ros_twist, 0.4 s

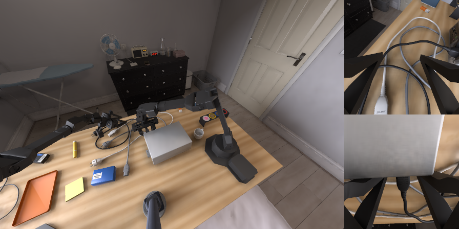R 352 -101 54, -4 0 -100, 5 100 0, 48. L 507 15 92, 17 -78 -61, -94 -31 14, 66. Camera -89 -38 669, 61 -33 -72, -47 -88 0

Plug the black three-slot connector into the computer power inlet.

right_twist: {linear: {x: 0.005, y: -0.011, z: 0.108}, angular: {x: 0.10, y: -0.08, z: 0.01}}
right_gripper: {position: 0.066}
left_twist: {linear: {x: 0.000, y: 0.000, z: 0.000}, angular: {x: 0.00, y: 0.00, z: 0.00}}
left_gripper: {position: 0.066}
